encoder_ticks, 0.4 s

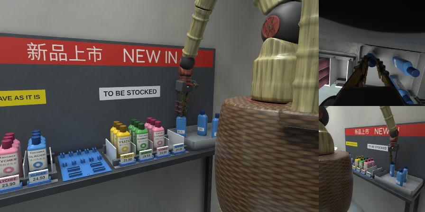R joints 35 27 36 81 5 28 -25, 552 -348 146, 11 -3 -99, -25 -97 0, 25. Torso joints 417. Base. Camera -35 662 368, 58 -80 -16, -81 -59 0
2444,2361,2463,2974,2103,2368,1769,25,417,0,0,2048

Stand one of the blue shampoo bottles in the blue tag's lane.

2443,2313,2448,2997,2095,2404,1777,19,417,0,0,2048
